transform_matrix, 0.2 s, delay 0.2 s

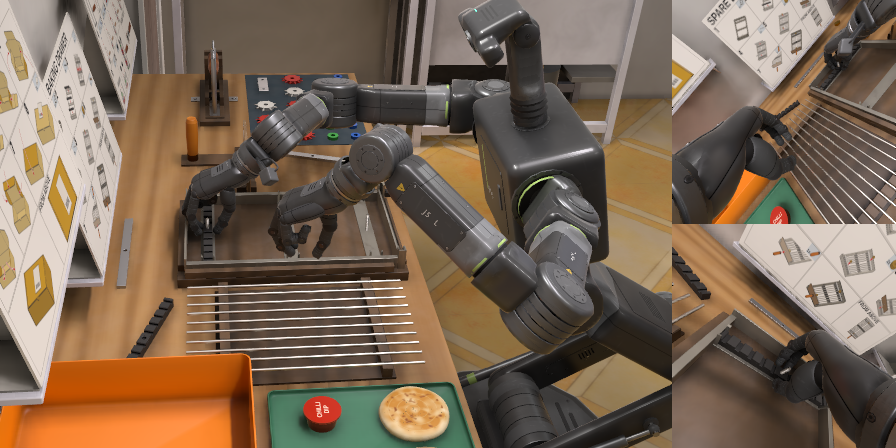R 669 5 861, 12 -1 -99, 99 3 12, 17, tips 14 29 124, 24 63 125, 6 60 125, -10 43 56, -22 42 51. L 519 305 1016, 1 -4 -100, -94 35 -2, 24, tips 15 -27 124, 24 -66 125, 6 -66 125, -10 -40 66, -21 -39 59. Base. Camera 639 1454 1803, -12 -83 -54, -99 11 5
right matrix: -0.025 0.992 0.123 0.669 1.000 0.027 -0.014 0.005 -0.017 0.123 -0.992 0.861; gripper: 0.017; thumb: 0.014 0.029 0.124; index: 0.024 0.063 0.125; middle: 0.006 0.060 0.125; ring: -0.010 0.043 0.056; little: -0.022 0.042 0.051
left matrix: -0.349 -0.937 0.008 0.519 -0.936 0.349 -0.041 0.305 0.035 -0.021 -0.999 1.016; gripper: 0.024; thumb: 0.015 -0.027 0.124; index: 0.024 -0.066 0.125; middle: 0.006 -0.066 0.125; ring: -0.010 -0.040 0.066; little: -0.021 -0.039 0.059
base: 0.000 0.000 0.000

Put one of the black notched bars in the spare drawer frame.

right matrix: -0.051 0.991 0.123 0.662 0.999 0.053 -0.012 -0.003 -0.019 0.122 -0.992 0.884; gripper: 0.020; thumb: 0.015 0.029 0.124; middle: 0.006 0.065 0.126; ring: -0.011 0.043 0.056; little: -0.021 0.041 0.051
left matrix: -0.349 -0.937 0.007 0.547 -0.936 0.349 -0.041 0.303 0.036 -0.021 -0.999 1.001; gripper: 0.023; ring: -0.010 -0.040 0.065; little: -0.021 -0.039 0.060
